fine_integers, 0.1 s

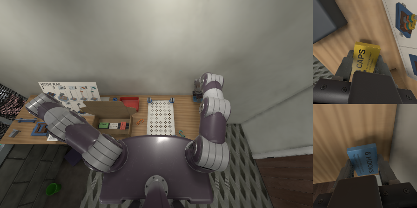R 550 -365 60, 2 -26 -97, 100 4 2, 53. L 325 605 60, 0 0 -100, 79 -62 0, 48. Base. Head 0 60. Camera 11 2 904, 50 0 -87, 0 -100 0
54988,-36542,6006,20359,21113,-2500,5314,32539,60539,6039,-28247,-13694,17,4830,0,0,0,13,10484

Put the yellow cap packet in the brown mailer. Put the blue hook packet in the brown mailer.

53037,-33508,8597,20470,21165,-2588,4352,31461,57589,9561,-27444,-15334,71,3835,-5,-18,-2,11,10483
